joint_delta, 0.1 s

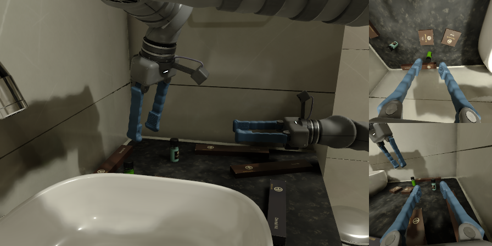R joints 9 20 -42 106 -140 11 -24, 528 65 94, 66 75 0, 75 -66 2, 52. L joints 106 61 -114 110 -124 83 -132, 552 339 157, 27 5 -96, -34 94 -5, 46. Camera -50 710 413, 74 -59 -33, -62 -78 0

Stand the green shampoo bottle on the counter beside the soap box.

R498498502500498502499500 L518528499563456507541500
